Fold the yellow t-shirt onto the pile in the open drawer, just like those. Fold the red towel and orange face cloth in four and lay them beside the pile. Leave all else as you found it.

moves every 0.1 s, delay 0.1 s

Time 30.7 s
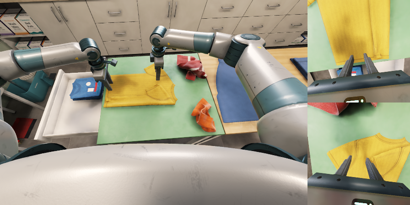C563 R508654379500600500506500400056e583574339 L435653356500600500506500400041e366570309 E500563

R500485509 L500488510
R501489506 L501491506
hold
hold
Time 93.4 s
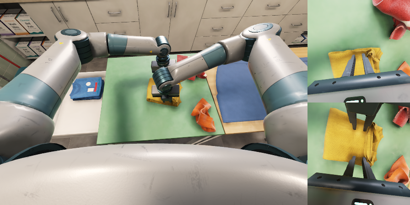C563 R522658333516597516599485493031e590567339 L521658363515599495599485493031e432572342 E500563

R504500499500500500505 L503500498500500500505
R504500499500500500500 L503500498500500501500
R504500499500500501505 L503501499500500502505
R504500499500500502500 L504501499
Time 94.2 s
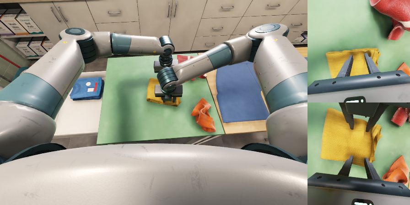C563 R525658332513598516599488493050e595566338 L524658363512599496599488493050e436572342 E500563

R504500499500500502505 L503501499500500502505
R504500499 L503501498500500502500
R503501499501500502505 L503501499500500502505
R503501499 L503501499500500502500
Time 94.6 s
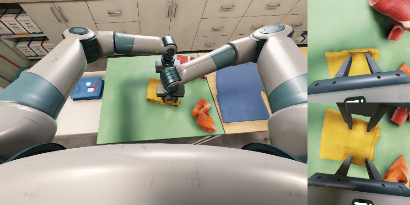C563 R526658332511598517599490493060e598566337 L525658363509599496599490493060e439571342 E500563

R503501499500500502505 L503501499500500502505
R504501499500500502500 L504501498
R504501499500500502504 L503501499501500502504
R504501499500500502500 L503501499
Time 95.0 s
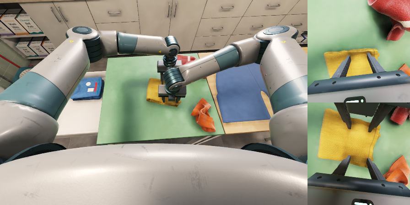C563 R527658332508598517600493493069e601567336 L526658363507600496599493493069e442571343 E500563

R504501499500500501505 L503501499500500502505
R503501499500500501500
hold
hold
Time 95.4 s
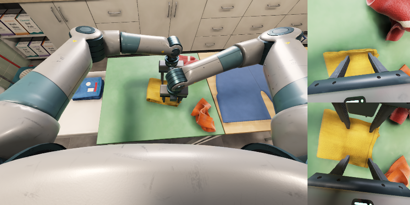C563 R528658332506598517600495493074e603567335 L527658363505600496600495493074e444570343 E500563

hold
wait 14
R500495499 L500496499
R500491499 L499492499
R500486499 L499488499
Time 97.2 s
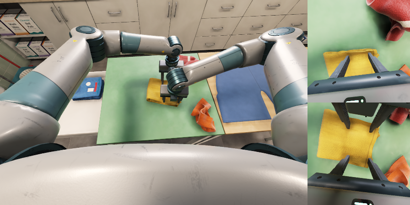C563 R528657332506598517600495493074e604566334 L527657362505600496600495493074e444570343 E500563

R499485499 L498486499
R499484499 L499485499
R498484499 L498485499
R498485498 L498485499
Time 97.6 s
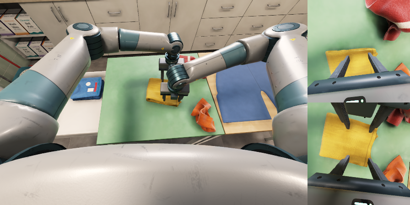C563 R528652332506598517600495493074e604563335 L527653362505600496600495493074e443567343 E500563

R498486499 L497486499
R498489499 L497487499501500499500
R498492499 L496488499501499498500
R498494499 L492488499501499496500
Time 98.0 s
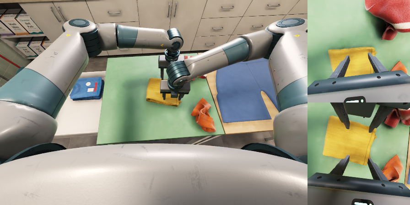C563 R528649332506598517600495493074e603561335 L526649362506600496600494493074e441565344 E500563

R498494500 L487488499501498494506
R498495501 L480488498501499492500
R497495501 L473489498501498491500
R497496501 L465489498501499491500
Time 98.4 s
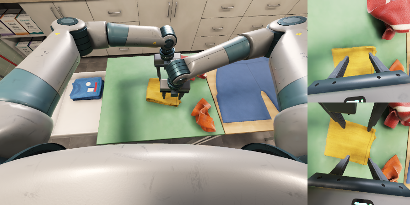C563 R527647332506598517600495493074e603560336 L520645362513599498599486494080e430564343 E500563

R497496502 L458489498501498491500
R497497502 L451489497501498491500
R497497503500500500476 L447489497501498491500
R497497503 L443490496500498491500
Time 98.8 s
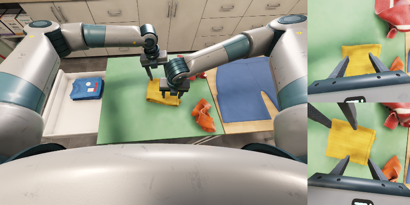C563 R526646333506598517600495493074e603559336 L506642362524597500597476496080e409565338 E500563

R497498503 L440490497500498491500e430499470
R497499503 L438492496501498491500e430499465
R497499503499501500500 L438493496501498491500
R496499504498501501500 L441494495501498491500
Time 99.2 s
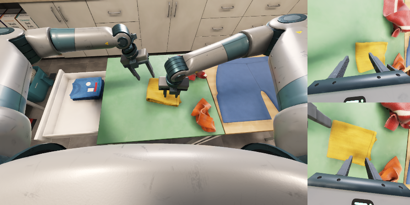C563 R526646335506598517600495493050e602558336 L486639361534594502594466498080e385564327 E500563

R496499505498502501500 L444494496501499490500
R496500506498502501500 L448496496501499489500
R496500507498502501500 L451498495500499488500
R496500508497501501500 L452499494500498487500
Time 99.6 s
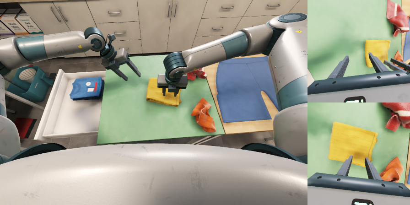C563 R524646337506599514599496491050e602558337 L468637360545589503589455499080e367566312 E500563

R495500509497501501500 L452501494500499487500
R495500509497501501500 L452501493500499486500
R495500509498502501500 L452502493500499486500e469502455
R495500509498502501500 L453503492500499486500
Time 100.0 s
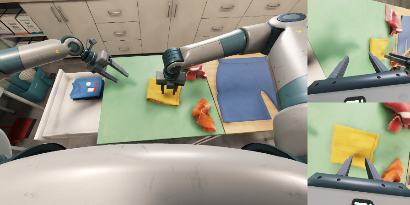C563 R522646340505599510599496490050e602558337 L452638358559581503581441501080e354568296 E500563

R496500509498502502500 L454504492500499486500
R496500510498501502500 L458505492500499486500
R496501509497501501500 L461506493500499486500
R496501509497501501500 L465506493500499486500
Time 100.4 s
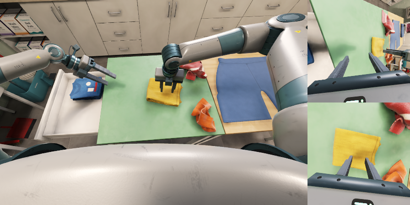C563 R521646344503600507599498488050e601559337 L438640356571570504570429502080e347569283 E500563

R496501508497501501500 L468506494500499487500
R497500507498501501500 L473506494501499487500
R497500506498501501500 L478507496501499489500
R498500505498502501500 L483509496501499490500
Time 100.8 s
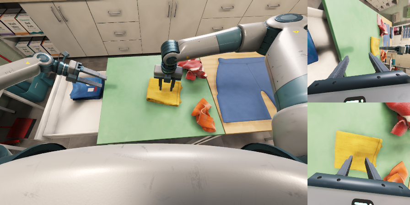C563 R520647346503600504599498487050e600559338 L428642355581559505559419502080e345572276 E500563

R498501504498502501500 L485511496500499492500
R499501504498502501500 L486514497500499493500
R499501502498501501500 L487515497500500494500
R499500501 L489516497500500494500
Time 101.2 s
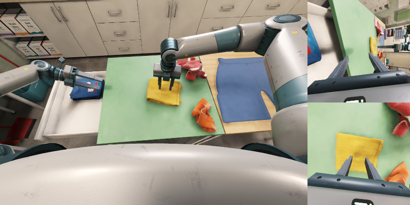C563 R519647348502600501599499485050e600560338 L422647354586551506551414503080e346576275 E500563

R500500500499501501500 L491517497500500495500
R500501499499501501500 L493516498500500495500
R501501499 L494515498500500495500
R501502499 L497512498500500495500
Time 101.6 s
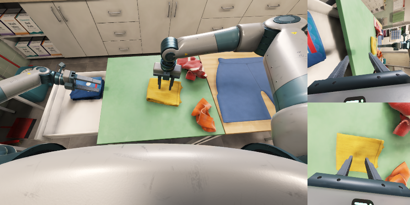C563 R518648348501600500599499484050e600560337 L419653353589546506546411503080e347581275 E500563

R501502499 L498510498500499495500
R501502499 L500508499
R501502499 L502508499
R501502499 L505506499
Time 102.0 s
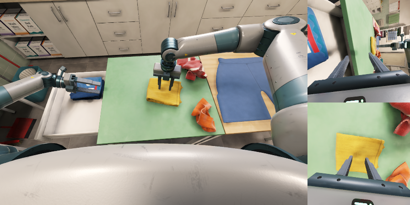C563 R518648348501600500599499484050e600561337 L419656353591542507541409503080e349584276 E500563

R501502499 L507506499
R501502499 L508505499
R501502499 L508504499
L506502499
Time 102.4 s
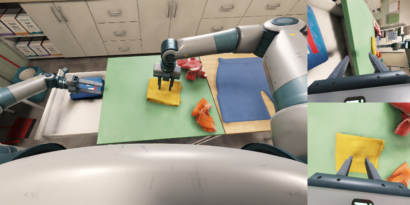C563 R518649348501600500599499484050e600561337 L421658353591542507542409503080e350586276 E500563

hold
hold
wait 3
L502498499
R502499499
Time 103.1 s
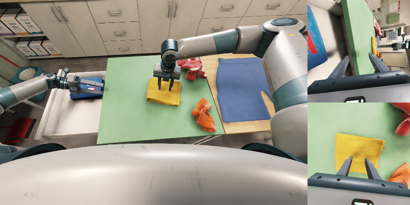C563 R518650348501600500599499484050e600561337 L422659353591542507542409503080e350586276 E500563

Re498497501
hold
hold
hold
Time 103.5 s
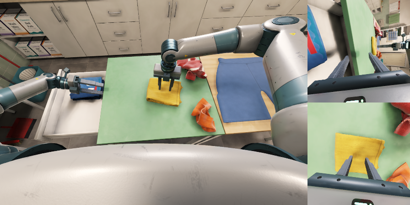C563 R519650348501600500599499484050e600560337 L422658353591542507542409503080e350586276 E500563

hold
R501502499
R501504499
R501506499
R501507499
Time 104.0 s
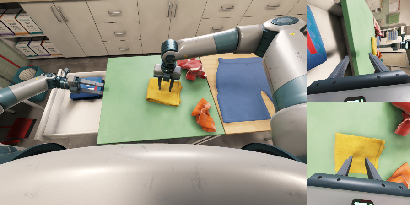C563 R519651348501600500599499484050e600561337 L422658353591542507542409503080e350586276 E500563

R501507499
R501507499
R501506499
R501507499
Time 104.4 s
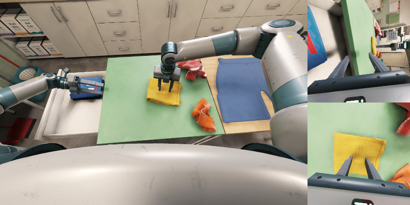C563 R519653348501600500599499484050e599563337 L422658353591542507542409503080e350586276 E500563

R501507499
R500506499
R500505499
R501504499
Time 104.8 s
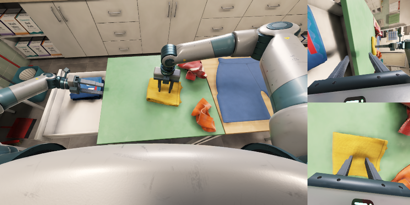C563 R519656348501600500599499484050e599564337 L422658353591542507542409503080e350586276 E500563

R501504499
R501504499
R501504499
R501504499
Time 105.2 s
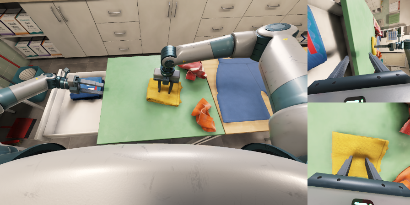C563 R519657348501600500599499484050e599565337 L422658353591542507542409503080e350586276 E500563

R501503500
R501504500
R501504499
hold
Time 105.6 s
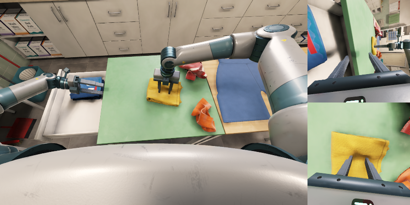C563 R519659348501600500599499484050e599566337 L422658353591542507542409503080e350586276 E500563

R501498499
hold
hold
hold
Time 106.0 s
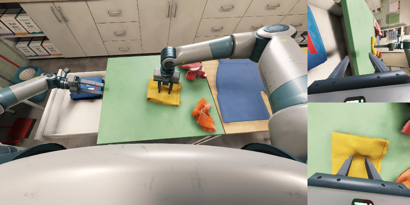C563 R519658348501600500599499484050e599566337 L422658353591542507542409503080e350586276 E500563

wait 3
R498500500
R496500500500499500500
R492500500
R489500500
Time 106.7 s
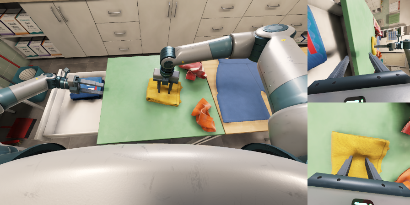C563 R517658349501600500599499485050e598566337 L422658353591542507542409503080e350586276 E500563

R485500500500499500500
R482500500500498500500
R480500500
R478500500500498500500
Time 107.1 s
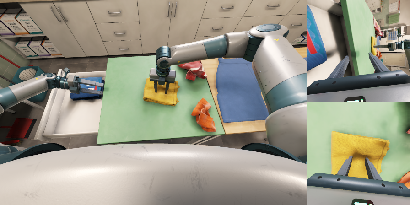C563 R512658349501600500599499486050e592567339 L422658353591542507542409503080e350586276 E500563

R476500501500498500500
R473500501501497501500
R471500501501497501500
R469500501
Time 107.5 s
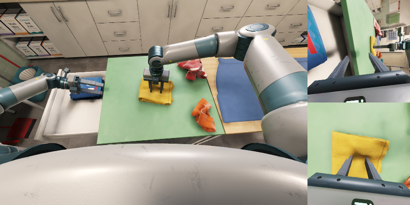C563 R503658350501600500599499489050e584567341 L422658353591542507542409503080e350586276 E500563

R467499502500497500500
R466499502500497500500
R465499502500497500500
R464500502500497501500
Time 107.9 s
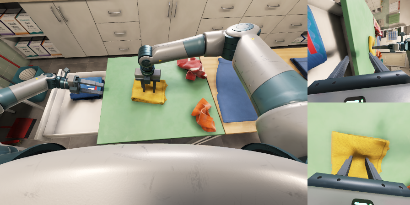C563 R492658350501600500600499492050e573568342 L422658353591542507542409503080e350586276 E500563

R463500502500497501500
R463500502500497501500
R462500502501497500500
R462499502501497500500
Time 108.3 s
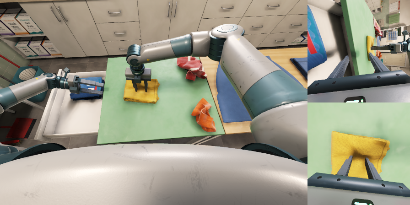C563 R480658351501600499600499496050e561569343 L422658353591542507542409503080e350586276 E500563

R462499502501496500500
R463499502
R464500502500497501500
R465500502500497501500
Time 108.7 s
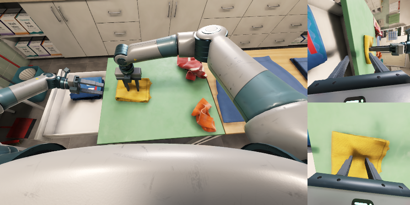C563 R467658352501600500600499499050e549570342 L422658353591542507542409503080e350586276 E500563

R466500502500497501500
R467499502501497500500
R469499501501497500500
R471499501501497500500
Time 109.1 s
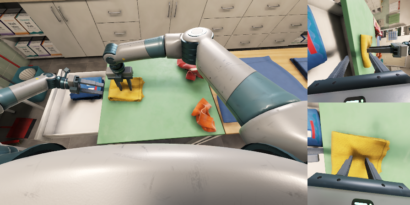C563 R456658353501600500600499503050e537570339 L422658353591542507542409503080e350586276 E500563

R473500501
R475500501500498501500
R477500501500498501500
R480499501
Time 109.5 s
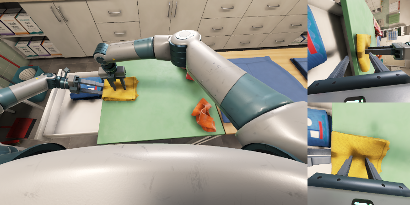C563 R447658354501600499600499505050e528571337 L422658353591542507542409503080e350586276 E500563

R483499501501498501500
R486499501
R488500500
R491500500
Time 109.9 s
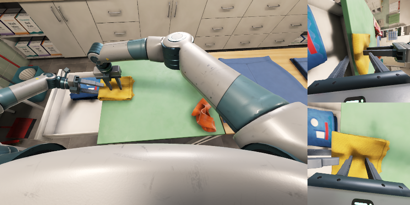C563 R442658355501600500600499507050e522571334 L422658353591542507542409503080e350586276 E500563

R494500500500499500500
hold
R500499499
hold
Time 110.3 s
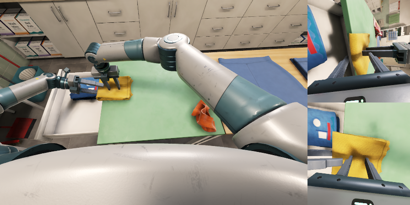C563 R440658355501600500600499508050e520571334 L422658353591542507542409503080e350586276 E500563

hold
hold
hold
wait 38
L500498501500500500495
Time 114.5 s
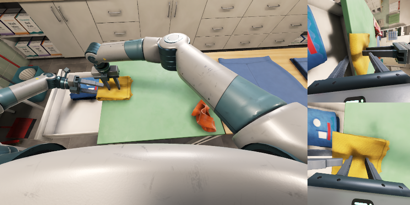C563 R440658355501600500600499508050e520571334 L422658353591542507542409503080e350586276 E500563

L500498503
L500497505500500500495
L500497506
L500498504500500500495
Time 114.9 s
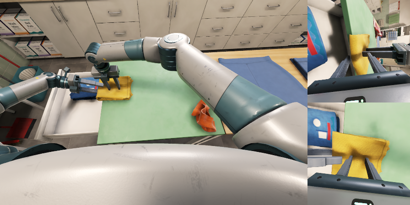C563 R440658355501600500600499508050e520571334 L422658355591542507542409503070e351586277 E500563

hold
L501499500500500500495
hold
L501498499500500500495
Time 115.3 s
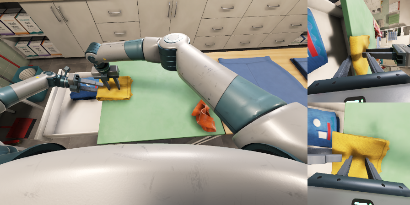C563 R440658355501600500600499508050e520571334 L422658355591542506541409503060e351586278 E500563

hold
L501498499500500500495
hold
L501499499501500501495
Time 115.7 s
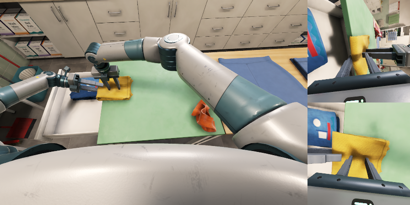C563 R440658355501600500600499508050e520571334 L422658355591541506541409503050e351586278 E500563

hold
hold
L501499499500500500500
hold
L501499499500500500495
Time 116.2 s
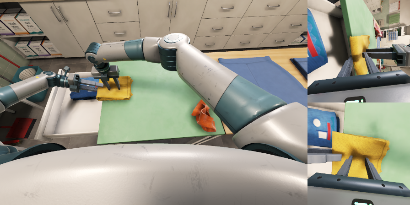C563 R440658355501600500600499508050e520571334 L422658355590542507542409503045e351586278 E500563

L501499499500500500500
L501498499500500500495
hold
L501498499500500500495
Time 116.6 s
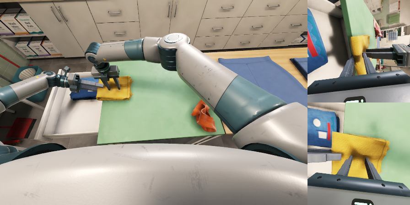C563 R440658355501600500600499508050e520571334 L422658355591542507542409503035e351586278 E500563

hold
L501499499500500500495
hold
L501499499500500500495
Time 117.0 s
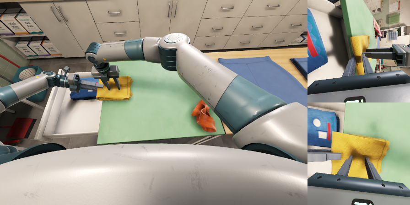C563 R440658355501600500600499508050e520571334 L422658355591542507542409503025e351586278 E500563

hold
L501499499500500500495
hold
L501499499500500500497
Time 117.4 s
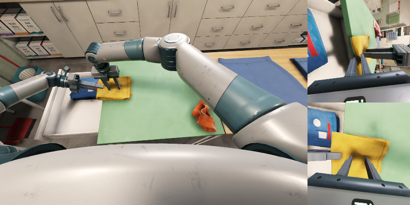C563 R440658355501600500600499508050e520571334 L422658355591542507542409503015e351586278 E500563

hold
L501499499500500500496
hold
L500499499500500500497
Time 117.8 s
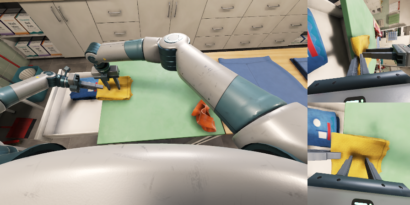C563 R440658355501600500600499508050e520571334 L422658355591542507542409503009e351586278 E500563

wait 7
L501498499
hold
hold
R501495499
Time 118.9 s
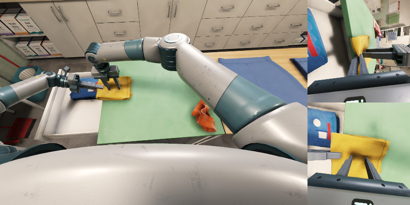C563 R440658355501600500600499508050e520571334 L422658355591542506541409503007e351586278 E500563

R501490499
R502484499
R502481499
R503478499 L501499499
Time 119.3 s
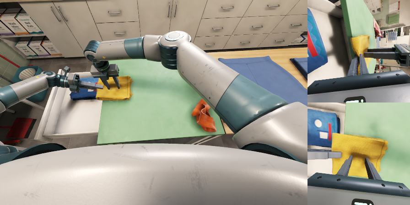C563 R440654355501600500600499508050e521569334 L422658355591542506541409503007e351586278 E500563

R503477498
R505475499
R508474498
R517473499
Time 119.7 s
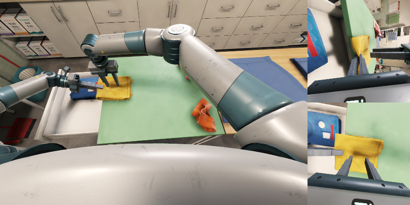C563 R442647355501600500600499508050e523564336 L422658355591542506541409503007e351586278 E500563

R526471498
R538470497
R548469497
R559470497
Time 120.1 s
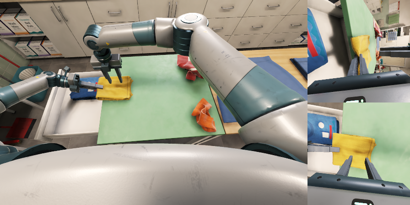C563 R452637354500600500600500508050e536558341 L422658355591541506541409503007e351586278 E500563

R565472496
R567475496
R567478495
R565482495500501499500
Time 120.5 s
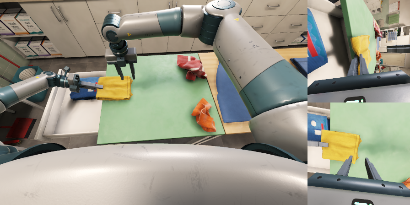C563 R473629353500600501600500508050e557552345 L422658355591542506541409503007e351586278 E500563

R563485495500502499500
R561487496
R560489496499503500500
R560489496
